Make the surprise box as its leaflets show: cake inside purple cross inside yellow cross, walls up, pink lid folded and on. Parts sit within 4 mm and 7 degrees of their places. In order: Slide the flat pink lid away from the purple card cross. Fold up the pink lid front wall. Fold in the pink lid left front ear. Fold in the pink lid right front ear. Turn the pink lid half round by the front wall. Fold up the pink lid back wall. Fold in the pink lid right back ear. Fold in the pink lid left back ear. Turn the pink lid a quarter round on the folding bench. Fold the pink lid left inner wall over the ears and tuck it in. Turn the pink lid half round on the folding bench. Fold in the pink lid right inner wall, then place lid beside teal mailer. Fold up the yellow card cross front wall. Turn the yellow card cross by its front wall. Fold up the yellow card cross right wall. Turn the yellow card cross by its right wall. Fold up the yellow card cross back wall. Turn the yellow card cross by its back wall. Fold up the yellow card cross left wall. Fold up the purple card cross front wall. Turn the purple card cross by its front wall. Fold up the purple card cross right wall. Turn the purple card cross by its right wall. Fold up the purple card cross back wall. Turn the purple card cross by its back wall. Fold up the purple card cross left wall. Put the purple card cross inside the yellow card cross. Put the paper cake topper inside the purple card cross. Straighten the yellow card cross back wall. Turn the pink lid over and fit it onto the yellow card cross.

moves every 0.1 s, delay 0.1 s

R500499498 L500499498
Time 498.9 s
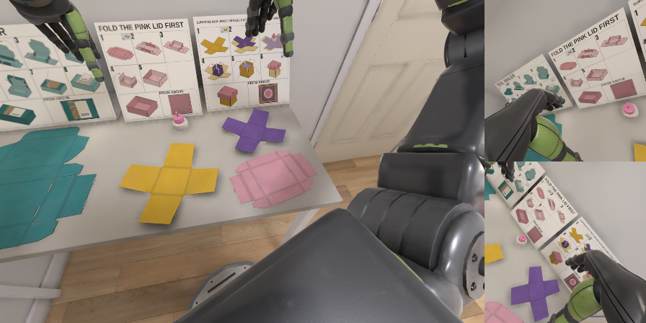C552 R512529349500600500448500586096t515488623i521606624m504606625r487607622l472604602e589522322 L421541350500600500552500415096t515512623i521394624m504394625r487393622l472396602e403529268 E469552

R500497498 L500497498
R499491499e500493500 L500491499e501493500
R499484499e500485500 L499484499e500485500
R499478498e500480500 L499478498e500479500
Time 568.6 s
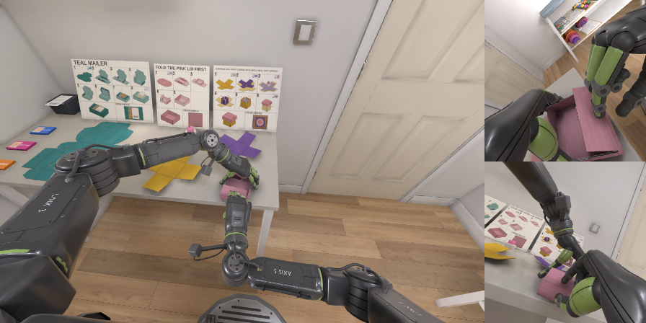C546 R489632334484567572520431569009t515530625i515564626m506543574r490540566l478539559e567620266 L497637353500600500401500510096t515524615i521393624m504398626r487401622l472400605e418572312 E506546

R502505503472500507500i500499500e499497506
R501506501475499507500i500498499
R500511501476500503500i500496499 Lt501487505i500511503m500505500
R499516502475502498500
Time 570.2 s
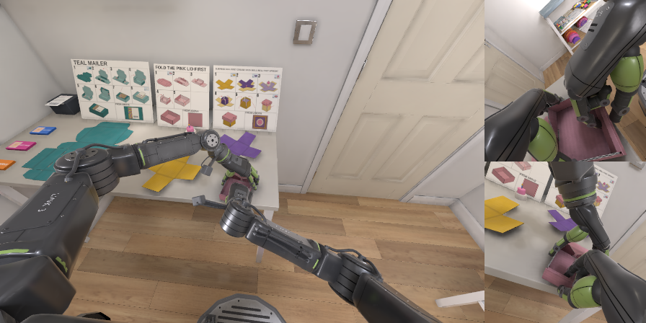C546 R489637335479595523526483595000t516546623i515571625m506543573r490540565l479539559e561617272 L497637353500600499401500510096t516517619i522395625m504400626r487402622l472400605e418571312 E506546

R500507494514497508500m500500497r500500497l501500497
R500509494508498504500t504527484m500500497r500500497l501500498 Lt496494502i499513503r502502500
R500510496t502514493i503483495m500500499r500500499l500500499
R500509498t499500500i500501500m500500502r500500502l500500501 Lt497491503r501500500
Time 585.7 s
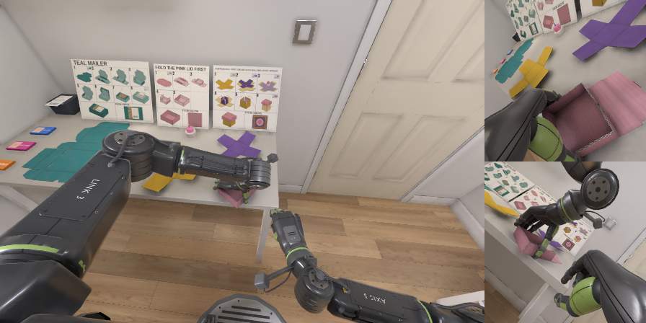C546 R524635316490581558487441580008t515530625i515564626m506543574r490540566l478539560e605609246 L492637345500600500575500434096t515506624i521393623m504395624r488394621l472397603e440565318 E506546

Lt500495501i500504501m500500501
L499498499t500503500i500500501m500499500l500501501
Lt500502500l500502501
Lt500494501i500501500m500503501
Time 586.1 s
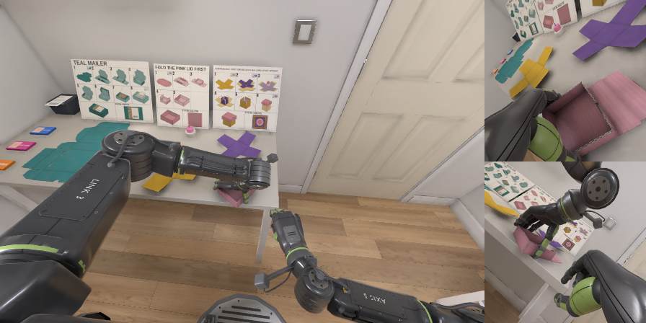C546 R524635316490581558487441580008t515530625i515564626m506543574r490540566l478539560e605609246 L492637345500600500575500434096t515509623i521388622m504394624r488394621l472397603e440565318 E506546

Lt501481503i499508502m500506502r500502501
Lt501470503i499514504m500508502r500503501
Lt502458500i499521505m500511501r500504501l500498499
Lt502455499i499523506m500511501r500504501
L499499499m500512501r500505501l500499499
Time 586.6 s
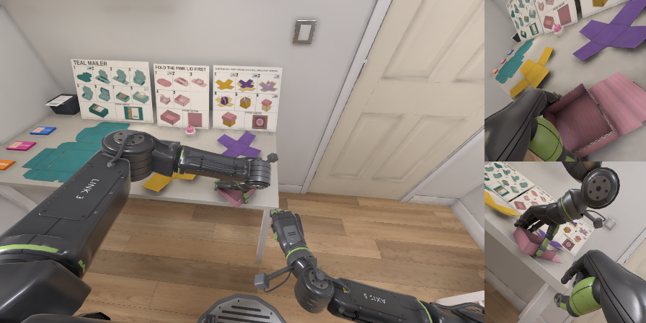C546 R524635316490581558487441580008t515530625i515564626m506543574r490540566l478539560e605609246 L492636345500600500575500434096t515506624i521388622m504396625r488396622l472401605e440564318 E506546

L499497499500503499500m500515501r500507502l500501500
L498497501500514499500i500521505
L497498503500526500500t499460498m500516501l500498499
L497498504500532500500e478486499
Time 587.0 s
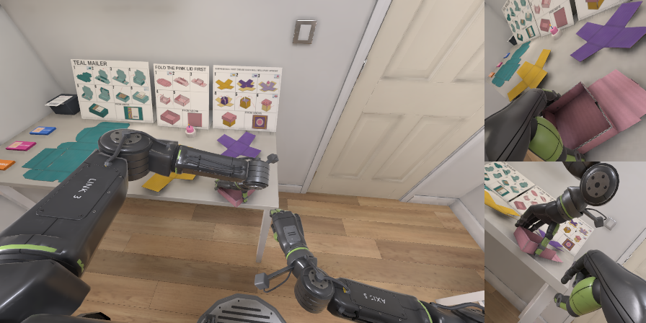C546 R524635316490581558487441580008t515530625i515564626m506543574r490540566l478539560e605609246 L492636345500600500569500428096t517503624i521390622m504395625r488394622l472403606e437563318 E506546

L498498504500533499500
L498499504500534499500
L499500504500534500500
L500499504501533500500t497461498e475489494
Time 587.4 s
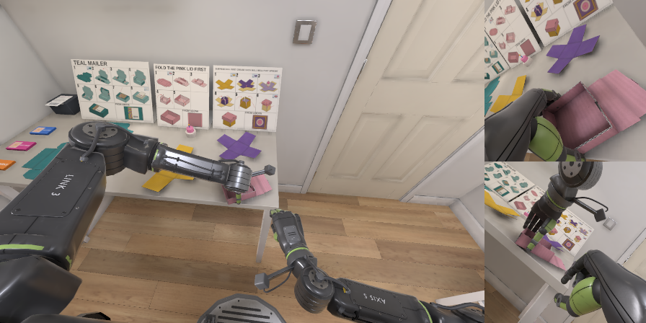C546 R524635316490581558487441580008t515530625i515564626m506543574r490540566l478539560e605609246 L491636347500600499526499404095t517503624i521391622m504394625r487394622l472401605e427558317 E506546

L500498504501533499500e478486494
L501498505500533499500
L502499504500533500500
L502498504500533500500
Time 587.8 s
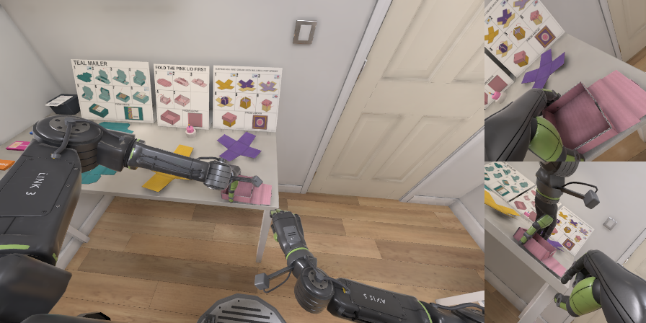C546 R524635316490581558487441580008t515530625i515564626m506543574r490540566l478539560e606609246 L491636349500600500476500403095t515503624i521391622m504394625r487394622l472401605e417554314 E506546

Re501500500 L502500504500533499500e495484498
L503499504500533499500e501483500
L504499502500532500500e508480502
L504498501500525499500e516477504
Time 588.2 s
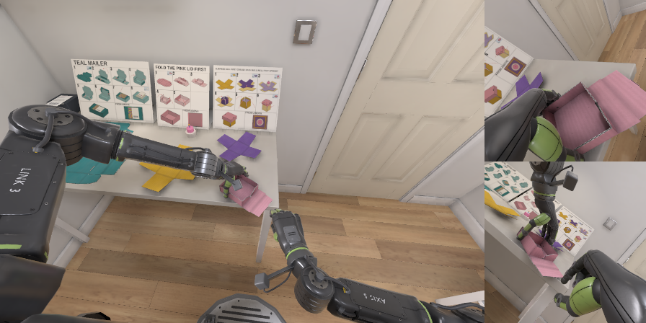C546 R524635316490581558487441580008t515530625i515564626m506543574r490540566l478539560e606609246 L493636351500600500433499426095t515503624i521391622m504394625r487394622l472401605e415548313 E506546

L503498501500517499500e518479504
L502498501500513500500e514487503
L502499501500512500500
L502499500501512500500
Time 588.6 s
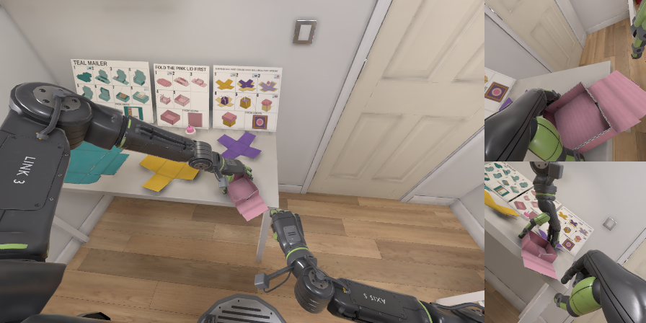C546 R524635316490581558487441580008t515530625i515564626m506543574r490540566l478539560e605609246 L494636352500600500414500449095t515503624i521391622m504394625r487394622l472401605e421539315 E506546

L503500499500517500500
L503499500500523500500e482551495
R494502498500500501500 L502499501500528500500
R477508494503499506500 L503499500501531499500
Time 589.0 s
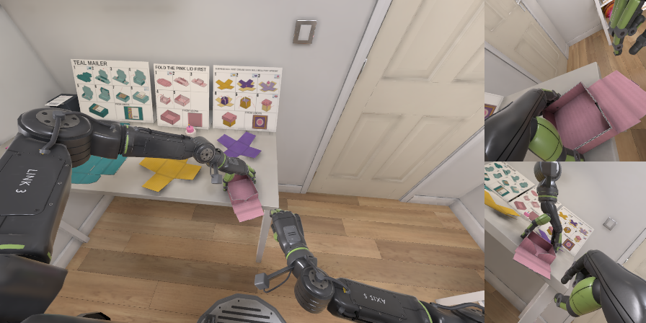C546 R524635316490581558487441580008t515530625i515564626m506543574r490540566l478539560e606609246 L495636353500600500404500472095t515503624i521391622m504394625r487394622l472401605e415553313 E506546

R460515490505499511500 L505499499501529499500t497461498i501521505m501516501r501509502
R453517488505499512500e465525494 L503502499500517500500
R452517488505498512500e464522496 L501504499500506500500
R452517488506498513500e463520495
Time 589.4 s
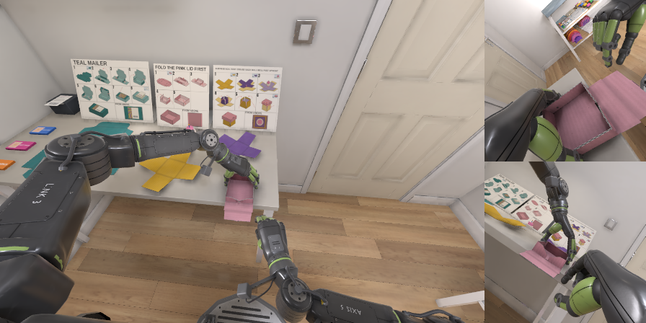C546 R509640313480576562494436576008t515530625i515564626m506543574r490540566l478539560e595617243 L497636353500600499400500509095t514503624i522391622m504394625r488393622l472401605e418564314 E506546

R457515488505498511500e466517495 Lt505462499m499517501l500498499
R477508494503499506500
hold
hold
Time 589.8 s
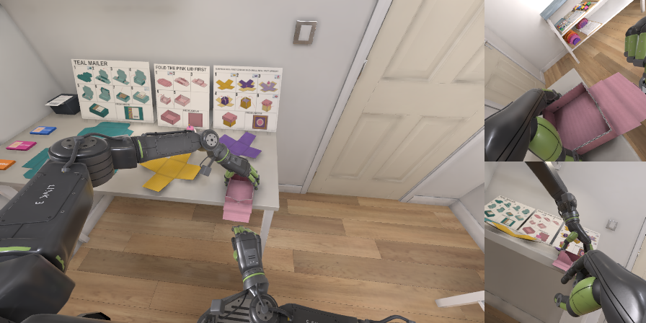C546 R492646310468568566502430572008t515530625i515564626m506543574r490540566l478539560e582624242 L497637353501600500401501510095t513503624i522391622m504394625r488393621l472400605e419565314 E506546

hold
L500502499
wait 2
Lt502461499i499520505
hold
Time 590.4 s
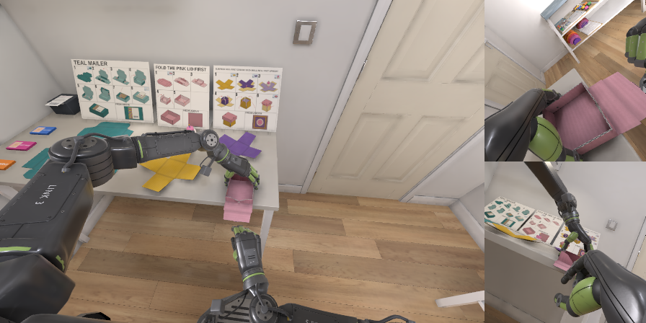C546 R492647310468567566502430572008t515530625i515564626m506543574r490540566l478539560e582624242 L497637353502600500401502510095t514503624i522391622m504394625r488393621l472399604e419565314 E506546

hold
R502500515506502500500
R504499529511503500500
R503488524511502500500
R503476513510501499500 Lt504461499i499521505r500510502
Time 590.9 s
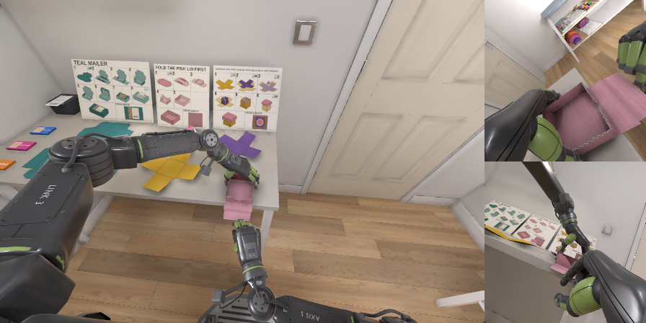C546 R493646317469561573503424565005t515530625i517556624m506543574r490540566l478539560e580624244 L497637354502600500400501510095t513503624i521391622m504394625r487393621l472399604e419565314 E506546

R503471512508501499500i498511502e502497511
R504474515506501500500i497513503e502496514
R504479520504501500500i497512502
R503484523502500500500i499506501
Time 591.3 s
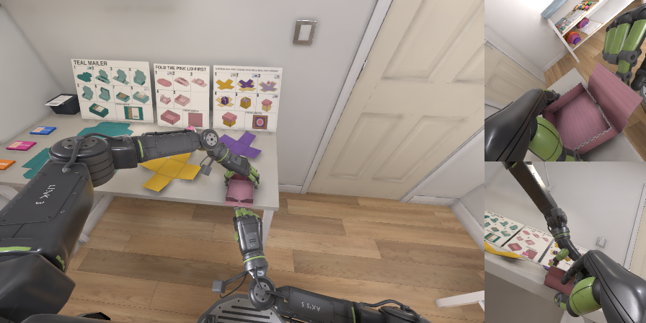C546 R494635323471553580503417556009t515530625i515564626m506543574r490540566l478539560e581623248 L497637354502600500401502510095t516503624i520391622m503394625r487394621l471399604e419565314 E506546

R503488523i500501500
R503493521i500499500
R503498517499500500500i500499500
R502501513495500500500
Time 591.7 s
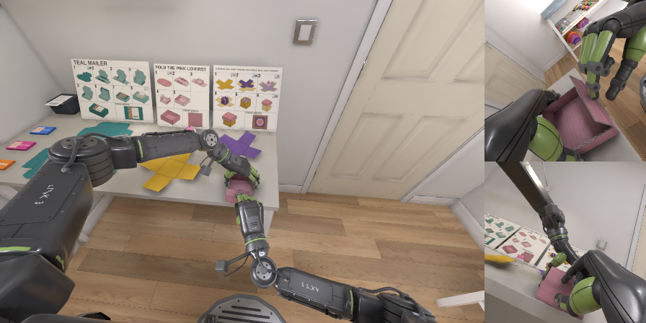C546 R495631333470552580503417555008t515530625i515563625m506543574r490540566l478539560e581621254 L497637353501600500401501510095t516503624i520391622m503394625r487394621l471399604e419565314 E506546

R502502511484501501500i499502501e501495511 Lt500461499i500521505r501510502
R502502509473501502500e502492516
R501502507469500501500e501491520
R500504503469499501500i500499499e499490522
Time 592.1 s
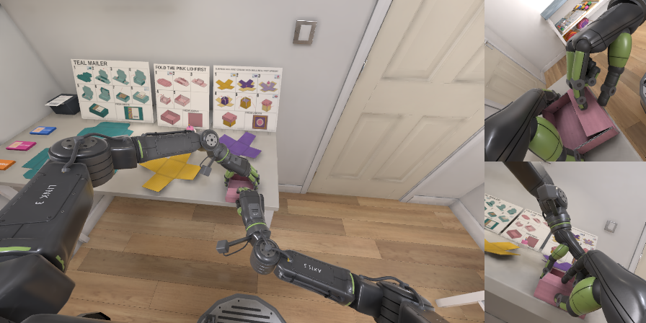C546 R496632337470571563506435576009t515530625i515565626m506543574r490540566l478539560e581619258 L497637353502600500401502510096t516503624i520391622m503394625r487394621l471399604e419565314 E506546

R500506501472499501500t500500499e498489522
R500506500475500501500i500499499e496489521
R499509501477501497500i500498500
R497511502479501493500t500504500i500499500
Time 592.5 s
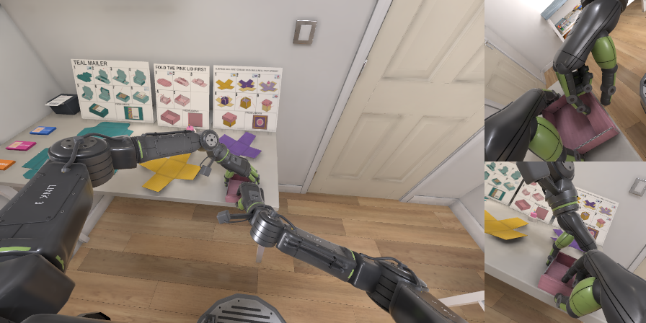C546 R496635337468590531506469595009t515530624i515565625m506543574r490540566l478539560e580615267 L497637353502600500401502510095t516503624i520391622m503394625r487394621l472399604e419565313 E506546

R497507501487501494500t500503501i500499500 Lt499461499i501521505
R499502498t500503501 Lt499471501i501516504m501512501r500508502
R500501498t500504500 Lt499490501i500505502m500504501r500503501
R500500498499500500500t500506500 Lt500501500i500499499m500499500r500499500l500499500
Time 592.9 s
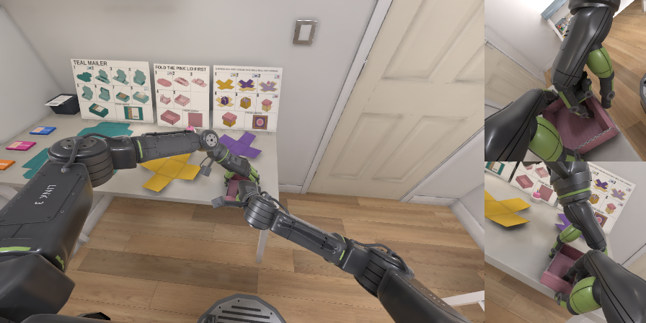C546 R496637337475595517506484599006t515533625i515566626m506544573r490540566l478539560e576612274 L497637353502600500401502510096t516504624i521391622m504394625r487394621l472399604e419565313 E506546

Rt500506500i500499500 Lt500501500m500499500r500499500
Rt500505498i501493498 Li500501500
Rt502518492i504479493m500500498r500500497l501500498
R500501499t504530485i506468486m500500497
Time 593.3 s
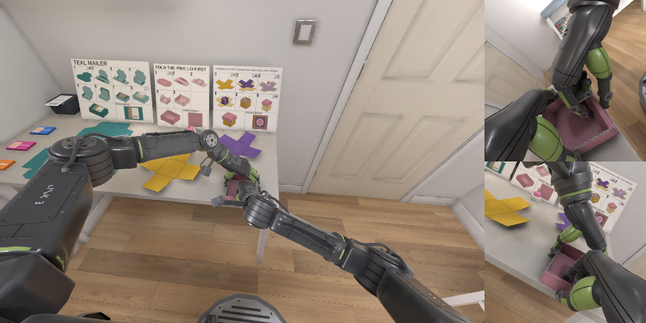C546 R496637337475596516506485599003t515537625i515565625m506543574r490540566l478539560e575612274 L497637353501600500401501510096t516506624i521389620m504392625r487392621l471398604e419565313 E506546

Rt504534482i506466483m500500497r500500497l501500497 Ll501501500
R500500499502500501500i506468484m500500497r500500497l501500497
R501503498509499507500i505472486m500500497r500500497 Lt500498500l501501501
R503505497515498512500t504533482i504477488m500500497r500500497l500500498 Li500502501l500499500
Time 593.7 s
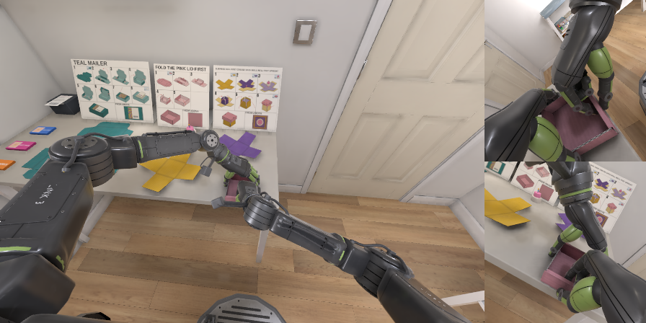C546 R495637337474595518506483598000t516540623i517555623m506544569r490540562l479539556e575613274 L497637353501600500400501510096t515507624i521389620m504392625r487392621l471399604e419564313 E506546

R503507497511498509500i505477488m500500497r500501497l500500498 Lt500497501
R502510498t503525488i503481491m500500498r500500498 Lt500498501m500501501r500502501
Rt500508497i501493497m500500501r500499501l501500500 Li499503502m500501500r500503501
R501508499t499498500i500500499m500500502r500499502l500500501 Lt501496501
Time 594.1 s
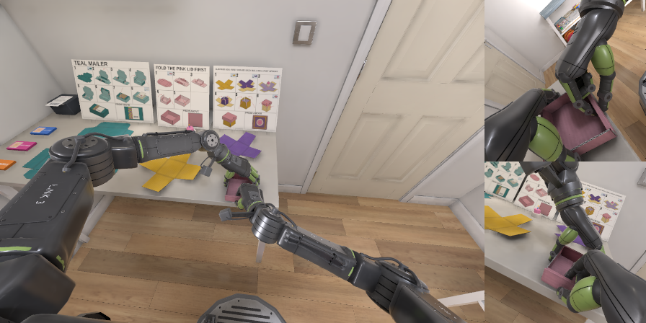C546 R495637337465589529504470595000t517541623i517556624m506544566r490542558l479539554e580615268 L497637353501600500401501510096t515506624i521388620m504392625r487391621l471398604e419565314 E506546

Rt499496500i499502499 Lt501495501i500504502l501500499
Rt500496500i500503500l500500501 Lt500490502i501506502m500502500l502499499
Rt500498500i500502500 Lt500476502i501512504m500507501r501503501
Lt500462500i500518505m500511502r501505501l500497499
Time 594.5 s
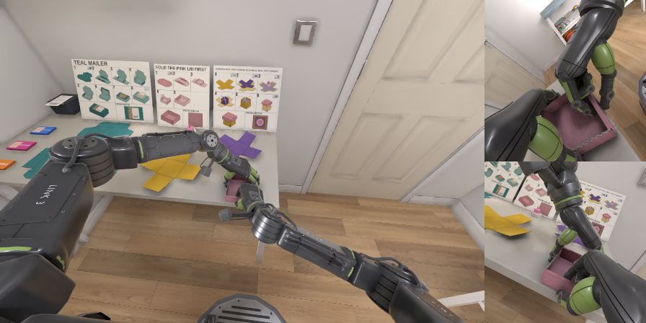C546 R495637337465589529505470595001t516536623i517559623m506544567r490542559l479539555e580615267 L497637353501600500400501510096t516505624i520388621m504393625r487392621l472400604e419565314 E506546

Ri500498500r500499502 Lt500458498i500520505m500513501r500506502
R502506499 Lt500460498r500507502l500498499
R502496498 Lt500462498m501514501l501500500
R502484499r500499503e503495506 Ll501501501
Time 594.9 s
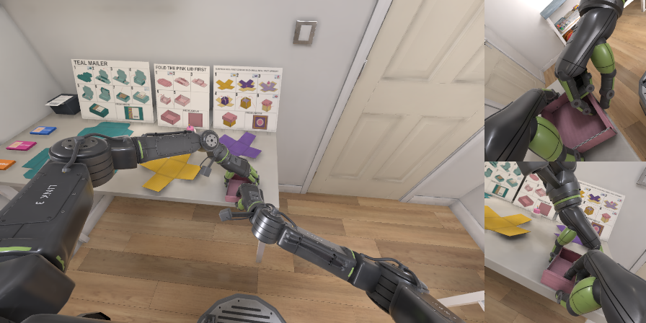C546 R496637337465589529505471595001t516536623i517558624m506544567r490541560l479539555e580615267 L497637353501600499400501510095t516502625i521390621m504393625r487392621l471397603e419565314 E506546

R500470500e502492512
R502466497501500500500i500498500r500499500e502492511
R515482488505499496500t500497500i499500500m500500501r500500499e514495497
R529500480509499492500t499496501i499503501m500500502r500500502l500500502e528498481
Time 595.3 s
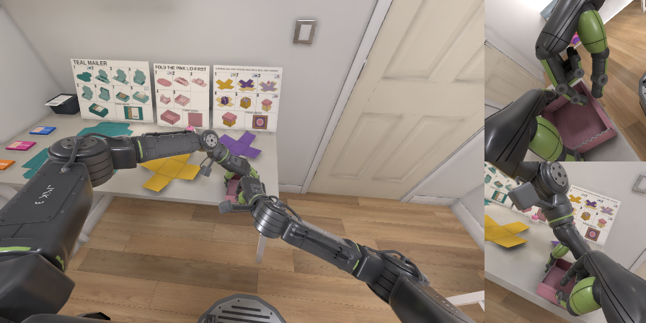C546 R497626336465589530505470595000t516536623i517557624m506544567r490540561l479539555e581613270 L497637353501600500400501510095t516502625i521391621m504393625r487392621l471399604e419565313 E506546

R536510475511499490500t499496501i499504501r500500503e534499472
R536510475512498490500i499504501m500500502r500501503e534497470
R536511476512498489500m500500502r500500502l500500502e533495468
R536511476511499489500t500499500i500502500m500500502r500500502e532492467
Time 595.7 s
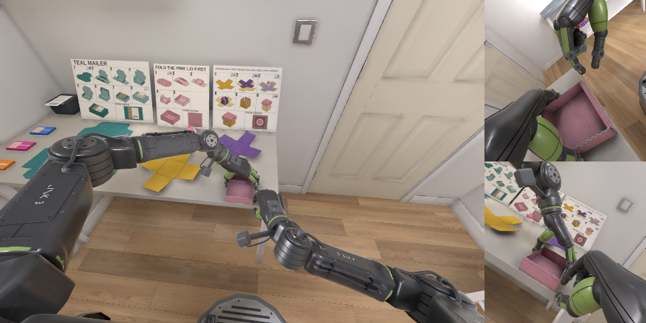C546 R512630326478587544497454589007t515531624i516562625m507544570r490541564l478539557e594611260 L497637353501600500401501510095t516502624i521391621m504393625r487392621l471400604e419564313 E506546

R535511476511499490500t500499500m500500502e530488467
R533510477511499490500i500501500m500500502l501500501e528487469
R520506485507499494500m500500502
hold
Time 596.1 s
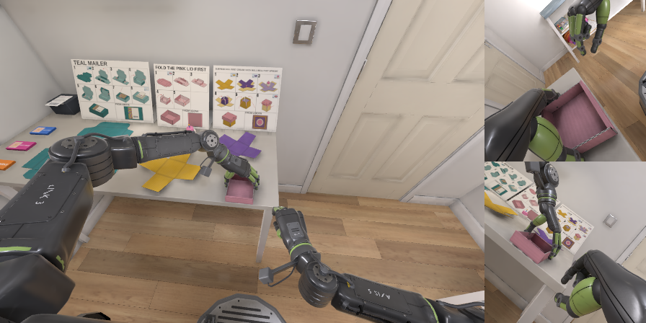C546 R527635317490581557488442580008t515531624i516563625m507544572r490540566l479539559e607607246 L497637353501600500401501510095t516502624i521391621m504393625r487392621l471400604e419565314 E506546

Rm500500502
R499499501500500499500
R500499500
Lt499461498i499517505m500514502r501507502l501498499
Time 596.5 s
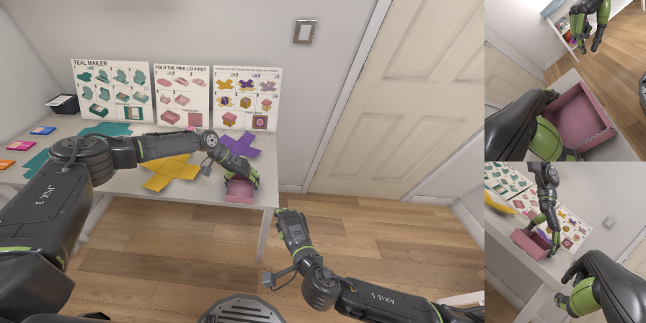C546 R528635317491581558487441580008t515531624i516563625m507544574r490540566l479539559e609606244 L497637353501600500401501510095t516502624i521391621m504393625r487392621l471400604e419565314 E506546

hold
hold
hold
R499499499
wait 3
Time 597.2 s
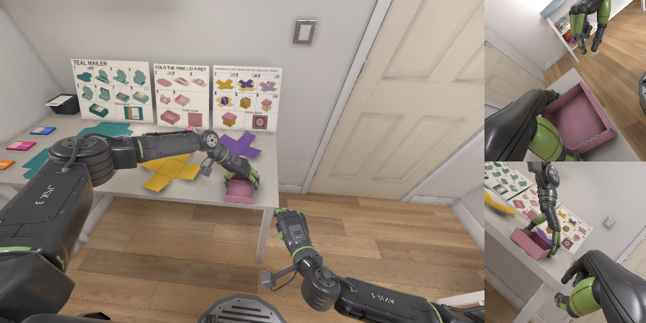C546 R527635317491581558487441580008t515531624i516563625m507544574r490540566l479539559e608606245 L497637353501600500400501510095t515502624i520390621m504393625r488392621l471398604e419565314 E506546

L499491499
L495483501500498501500
L475482507501489500500
L452486512501480500500e460484484
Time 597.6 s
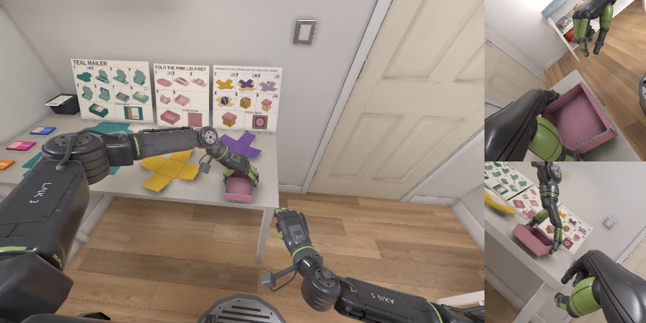C546 R527635317491581558487441580008t515531624i516563625m507544574r490540566l479539559e608606244 L495633354500600500400500507095t515502624i521391621m504394625r488392621l471398604e417563313 E506546

L440488514500476500500e457484479
R499499499 L439488514499475500500t501461498i500516504l500501500e461485478
L440488515500474500500e464486476
L441490514500475501500e469489477
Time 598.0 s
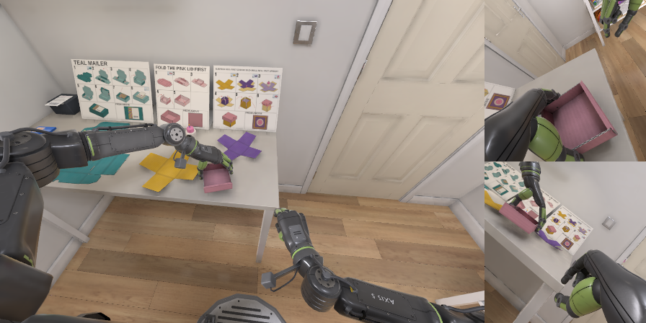C546 R528634317491581558487441580008t515531624i516563625m507544574r490540566l479539559e609606244 L470628360500600500404500471095t515502624i521391621m504393625r488392621l471399604e400555305 E506546

L441486516500475500500e473487477
L441490515500475500500e477491478
L441487515500475501500e480491479
L440489514500475501500e484492482
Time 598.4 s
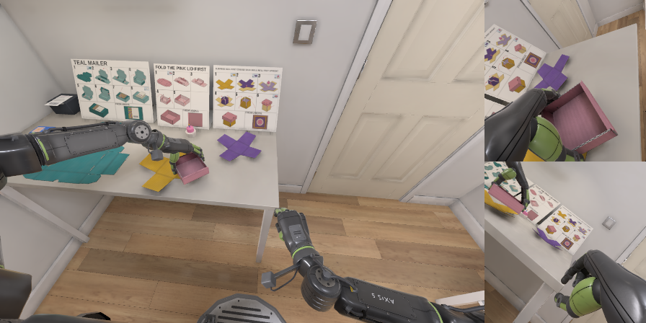C546 R528635317491581558487441580008t515531624i516563625m507544574r490540566l479539559e609606245 L444624367501600500422501437095t515502624i521392621m504394625r488392621l471399604e388551295 E506546

L441488515500475501500
L446489513500477501500
L466493508500486500500
L489497502500495500500
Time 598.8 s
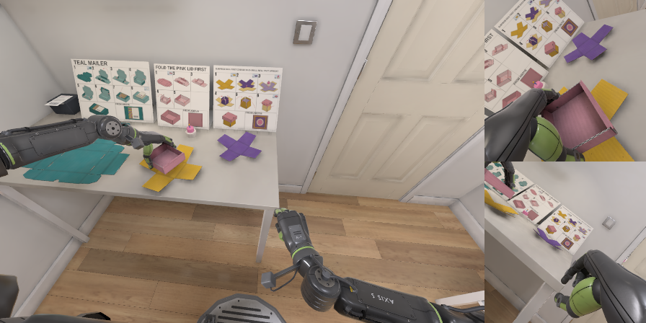C546 R528635317491581558487441580008t515531624i516563625m507544574r490540566l479539559e609606245 L420619374500600500449500414095t516502624i521391621m504393625r488392621l471399604e381548287 E506546

hold
hold
L502498499
hold
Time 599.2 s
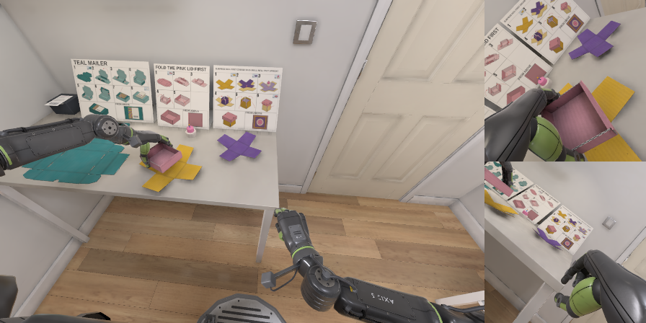C546 R528635317491581558487441580008t515531624i516563625m507544574r490540566l479539559e609606244 L419619374500600500450500413095t515502624i521391621m504393625r488392621l471399604e381548286 E506546

L502498499
hold
L502498499
hold
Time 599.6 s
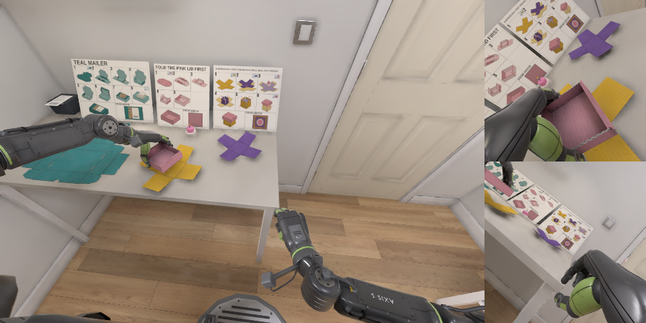C546 R528635317491581558487441580008t515531624i516563625m507544574r490540566l479539559e609606245 L419619374500600500450500413095t515502624i521391621m504393625r488392621l471399604e381548286 E506546

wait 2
B500502500
B500509500
B500519500
B500529500
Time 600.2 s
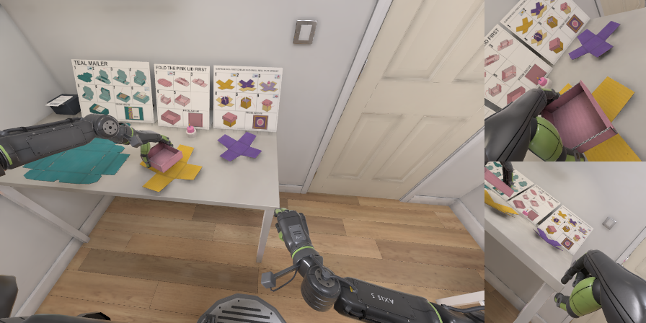C546 R527635317490581558487441580008t515531624i516563625m507544574r490540566l479539559e608606245 L419619374500600500450500413095t516502624i521391621m504393625r488392621l471399604e380548287 E506546

B500538500
Lt501461498i499515504r500508502l502500501 B499545501
B499551501
B500556501
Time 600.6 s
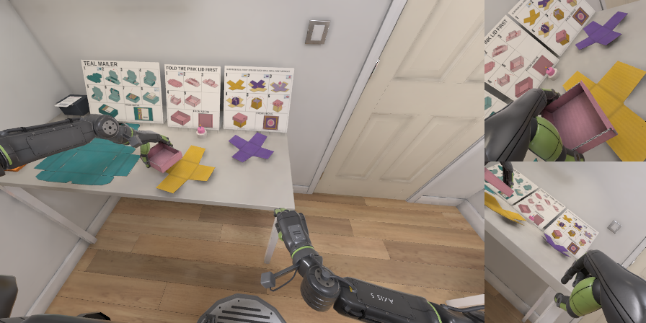C546 R527635317490581558487441580008t515531624i516563625m507544574r490540566l479539559e608606245 L419619374500600500450500413095t515502624i521391621m504393625r488392621l471399604e380548286 E506546

B500558500
B500559500
B499558501
B499556501
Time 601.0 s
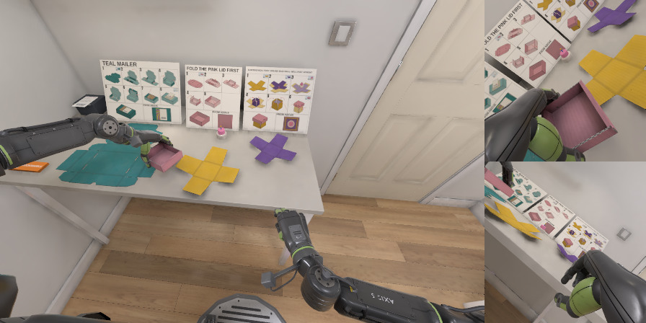C546 R528635317491581558487441580008t515531624i516563625m507544574r490540566l479539559e609606244 L419619374500600499450500413095t516502624i520390621m504393625r487392621l471399604e381548286 E506546

B500552500
B500546500
B500539501
B500530501
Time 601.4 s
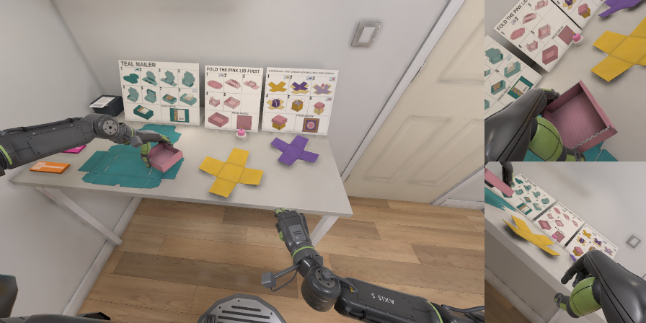C546 R528635317491581558487441580008t515531624i516563625m507544574r490540566l479539559e610606244 L420619374501600500450500413095t516502624i520390621m504393625r487392621l471399604e382548287 E506546

Lt499462498m501514501l501500500 B500521500
B500511500
hold
hold
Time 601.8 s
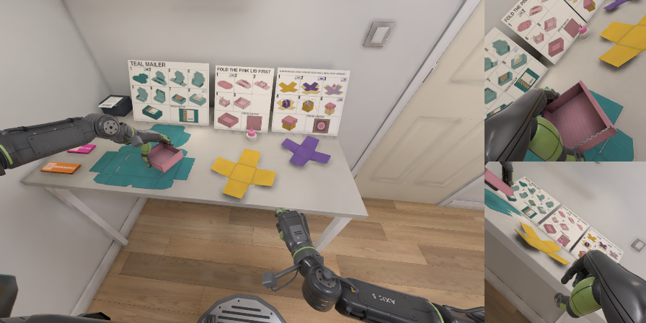C546 R529635317491581558487441580008t515531624i516563625m507544574r490540566l479539559e611606244 L420619374501600499450500413095t516502624i520390621m504393625r487392621l471399604e382548286 E506546

hold
hold
hold
hold
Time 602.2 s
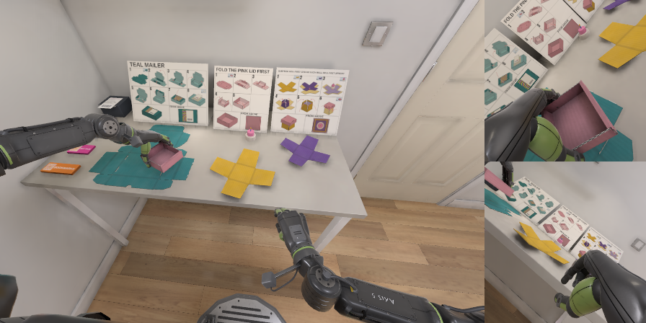C546 R527635317491581558487441580008t515531624i516563625m507544574r490540566l479539559e608606245 L419619374500600500450500413095t516502624i520391621m504393625r487393621l471399604e380548287 E506546

hold
hold
L497520500
L493540500501500501500
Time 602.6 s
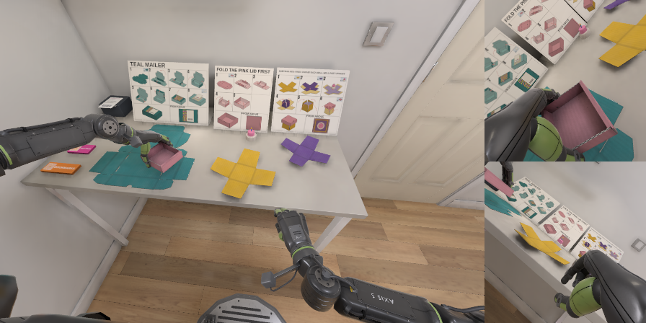C546 R528635317491581558487441580008t515531624i516563625m507544574r490540566l479539559e609606245 L419619374500600500450500413095t516502624i520391621m504393625r487392621l471399604e381548286 E506546

L494539500t498462499i500515505r501507502l500501500
L498524500
L500513499
L501508498t499471500i500512504m501511501r500506502l501501501
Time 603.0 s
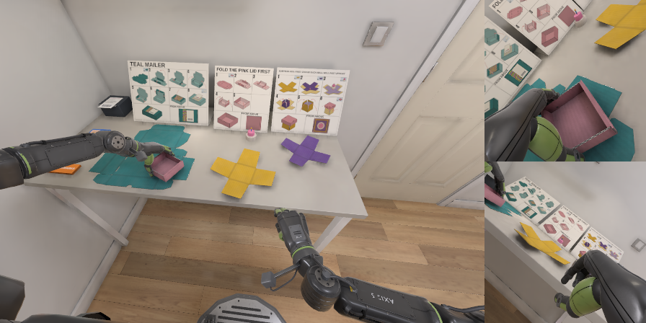C546 R528635317491581558487441580008t515531624i516563625m507544574r490540566l479539559e609606244 L417634374500600500450500413096t515502624i521390621m504393625r488392621l471400604e383555289 E506546

Lt501490501i500504501m500503501r500502501l501501501
Lt501501500i500498499m500499499r500499499l500499499
Lt501502500i500496498m500496498r500497498l501499499
Lt500503501i500495497m500495497r500496497l500492495
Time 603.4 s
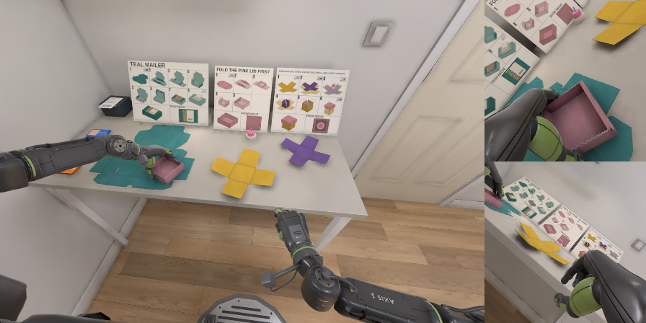C546 R528635317491581558487441580008t515531624i516563625m507544574r490540566l479539559e609606245 L417636374500600500450500413096t516504624i521389620m504392625r488391621l471400605e383556289 E506546

Lt500518494i500489491m500492494r500488492l499484489
Lt498520492i500487489m500491494r500491494l498479483
Lt499515492i500491493m500496497r500494497l500488490
Lt500504497i500500501m500499500r500501501l501498498
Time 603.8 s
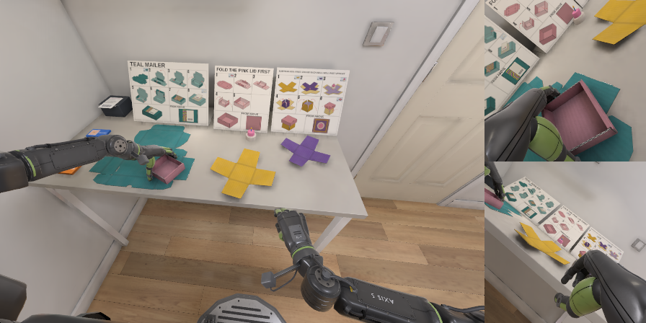C546 R528635317491581558487441580008t515531624i516563625m507544574r490540566l479539559e609606245 L417636374500600500450500413096t515519620i521378612m504384619r488381614l471388597e383556289 E506546

Li500507506
Li500509508
Lr500501501
Lt500499500
